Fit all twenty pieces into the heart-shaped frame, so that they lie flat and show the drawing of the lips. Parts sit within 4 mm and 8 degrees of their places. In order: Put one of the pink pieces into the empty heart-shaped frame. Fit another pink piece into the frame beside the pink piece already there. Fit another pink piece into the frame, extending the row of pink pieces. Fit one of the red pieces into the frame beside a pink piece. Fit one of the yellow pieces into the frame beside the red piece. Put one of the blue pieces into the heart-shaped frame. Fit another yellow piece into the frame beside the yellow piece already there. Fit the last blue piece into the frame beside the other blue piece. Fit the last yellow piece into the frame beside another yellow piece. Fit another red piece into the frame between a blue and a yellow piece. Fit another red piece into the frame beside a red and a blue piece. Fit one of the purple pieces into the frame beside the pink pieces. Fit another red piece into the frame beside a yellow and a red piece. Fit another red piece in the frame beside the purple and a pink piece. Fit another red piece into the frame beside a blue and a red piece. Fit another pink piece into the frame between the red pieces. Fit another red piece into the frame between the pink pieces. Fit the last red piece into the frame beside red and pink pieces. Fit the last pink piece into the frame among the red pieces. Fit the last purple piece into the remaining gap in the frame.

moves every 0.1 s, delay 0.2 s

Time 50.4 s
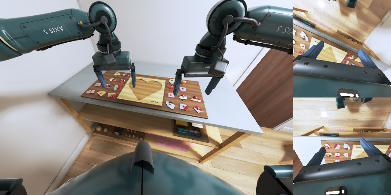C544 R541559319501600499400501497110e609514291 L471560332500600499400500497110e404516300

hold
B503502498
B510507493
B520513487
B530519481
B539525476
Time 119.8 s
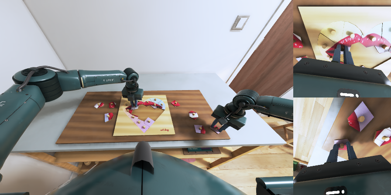C544 R591617315500600500428500569027e632537257 L479616353500600500598500480011e422541310

hold
hold
hold
hold
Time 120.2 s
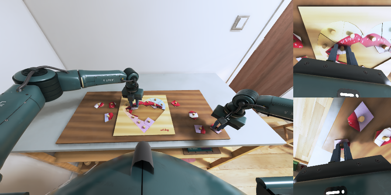C544 R591617315500600499428501569011e632537258 L479616353500600500598500480027e422541310

R500493500 L500492500
R500481500 L500478500
R494475501 L498471499500501500500
R483478502500498499500 L494475496500503500500
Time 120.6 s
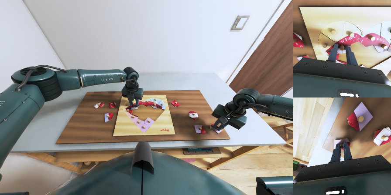C544 R591615315500600499428501569011e632537257 L479614353500600500598500480027e422541310

R470486505500496499500e493493522 L488484494500506500500
R457491509500494500500e489490534 L484491492500508500500
R448496510500494501500e482491545 L480496491500508500500
R443499510500494500500e477491549 L478499489499509500500
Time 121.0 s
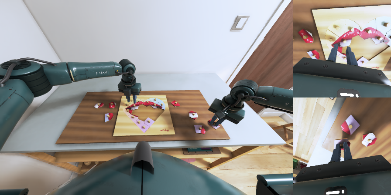C544 R581607317501600499425501566011e631535261 L476604351500600500597500474027e417535309

R440500510500493500500 L478500489500509500500
R441500511500493501500 L478501488500509500500
R440500511500494501500 L477499489500509500500
R441500511500494501500 L478500489499508500500
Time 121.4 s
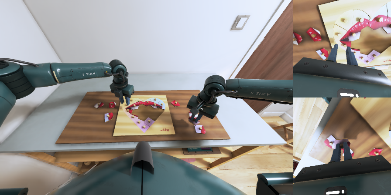C544 R554606322501600499418501557011e616531287 L466603346500600500592500460027e405534303

R441499511501494501500e453498539 L478500489499508500500
R441500511501494501500e449497535 L478500488500509500500
R441500511500493500500e449500530 L477500488500509500500
R440500510500493500500 L477500488500509501500
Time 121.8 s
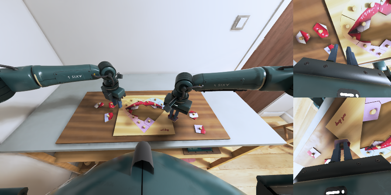C544 R528606327501600500413501550011e596530305 L456603341500600500586499448027e396533298

R444500510500494501500 L479501490500509501500e485496487
R451500509501494501500 L481501491500509500500
R461502507501494500500 L485502492499508500500
R470503506501495500500 L489504494499506500500
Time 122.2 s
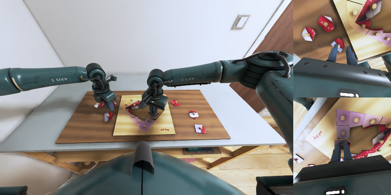C544 R507605330501600499409501542011e579531312 L448602337500600500579500438027e391532293

R480505504500496501500 L493506496500505500500
R490506502 L496506498
R496506501 L499506499
R499505501 L500506500
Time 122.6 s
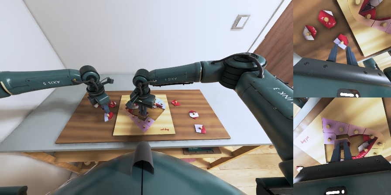C544 R495607333500600500407501536011e565534315 L443604334500600500573500431027e386533289

R500504500 L500506501
R501504500 L500505500
L500503500
R500501500
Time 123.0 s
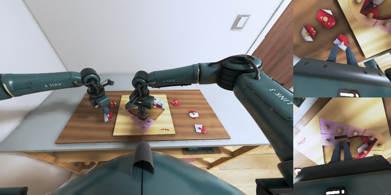C544 R494609333500600500407500536011e565535316 L443607334500600500573500432027e386534289

hold
hold
hold
R500505500500499499500 L500507500
R500510499 L501514500500501500500
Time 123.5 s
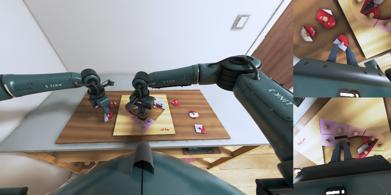C544 R494609333500600500407500536011e564535316 L443607334500600500573500432027e386534289

R500511500 L500516499
R500508500 L500514500
R500506499 L500512500
R499504497 L500509500
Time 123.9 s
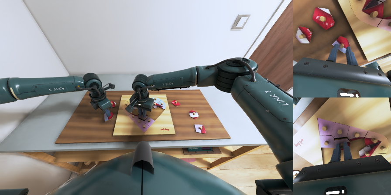C544 R494613333501600500406501535011e564537316 L443612334500600500572500431027e387536290

R499502497 L500506500
R500502499 L500503500
L500501500
hold
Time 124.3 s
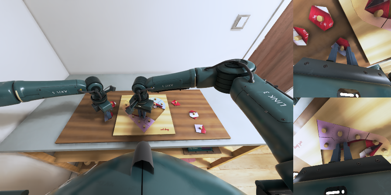C544 R494614332501600500406501535011e563538316 L443616334500600500572500431027e387538290

hold
R500500500500500500516 L500500500500500500473
hold
hold
hold
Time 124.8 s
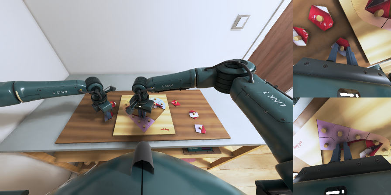C544 R494615332501600500406501535014e563538316 L443616334500600500572500431024e387538290

hold
hold
R500492500 L500493500
R500478500 L500481500
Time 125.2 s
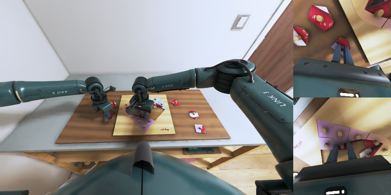C544 R494615332501600500406501535027e563538316 L443616334500600500572500431011e387538290

R507472500 L506475501500494500500
R518475501 L518478502499483500500
R532484503 L532485504499472500500e521492519
R545491504 L544492505500462500500e530494525
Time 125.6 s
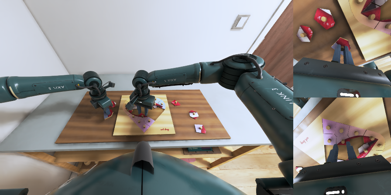C544 R498605332501600500406501535027e568532315 L447608335500600499580499440011e389535291

R554496504 L553496506501457500500
R560499505 L559499506501455500500
R563500505 L561500507500455500500
R564500505 L562500507500454499500
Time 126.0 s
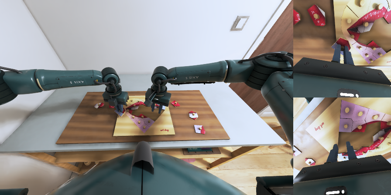C544 R516604333501600500406501535027e582531311 L465607337500600500599500487011e399535300

R563500505500499500500 L562500507501455499500
R563500505e540497468 L562500507500455500500e558502516
R559501504 L558500506500455500500e556500510
R553500504 L551500506501455500500
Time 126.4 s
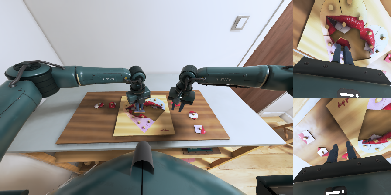C544 R547603336500600500406500534027e608530296 L495606340500600499580501559011e428537311

R544501503 L542501505501458499500
R532504502 L531504504500465499500
R520506501 L520505503500475499500
R511506501 L510505501500486500500
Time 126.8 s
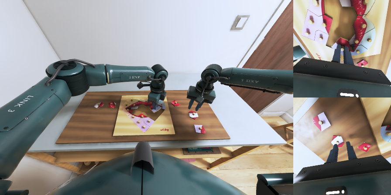C544 R565604337500600500406500534027e616531287 L513606343500600500537500593011e444537313

R505506501 L504505501500494500500
R501506501 L501506500
R499506500 L500505500
R499504500 L499504500
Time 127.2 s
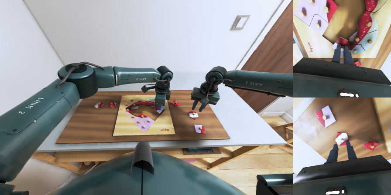C544 R569606337500600500406500534027e619532284 L517609343500600499519501598011e451539312

R500503500
R500501500
hold
hold
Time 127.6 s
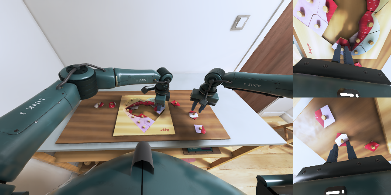C544 R569608337500600499406501534027e619533285 L517610343500600499519501598011e451540312

R500506500 L500505500
R500513500 L500510500
R500516500 L500511500
R500515500 L501509501
R500512500 L502506501
